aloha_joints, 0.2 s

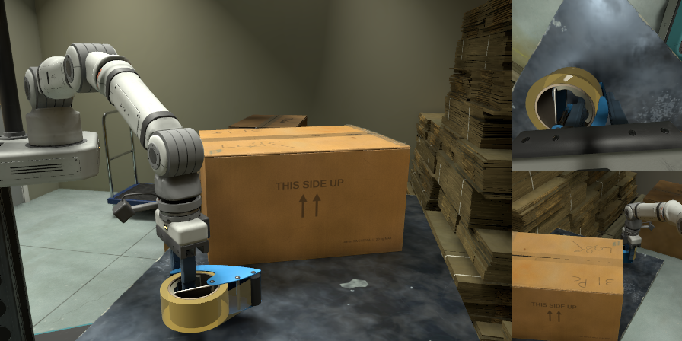R joints 71 77 39 0 64 -83, 310 -707 59, 0 0 -100, -22 98 0, 31. Torso joints 583. Camera 223 -1342 413, 31 92 -25, 95 -32 -1
[1.231, 1.342, 0.674, -0.001, 1.121, -1.452, 0.28, 0.583]

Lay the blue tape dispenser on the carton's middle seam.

[1.225, 1.253, 0.736, 0.000, 1.145, -1.447, 0.23, 0.584]
